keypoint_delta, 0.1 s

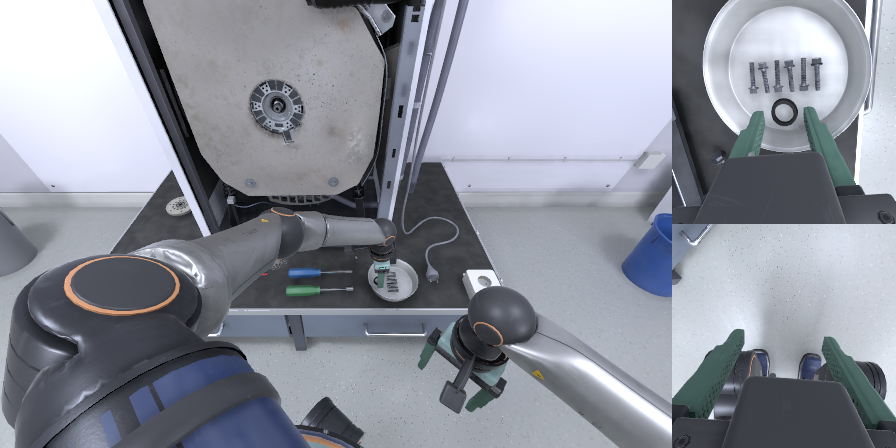R 188 531 161, 0 100 0, 71 0 -71, 80. L 131 711 506, 9 99 13, 1 13 -99, 40. Head 45 44. Camera 753, 0 70 72, 100 0 0

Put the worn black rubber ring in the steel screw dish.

R500500500 L500463496500502484500498516
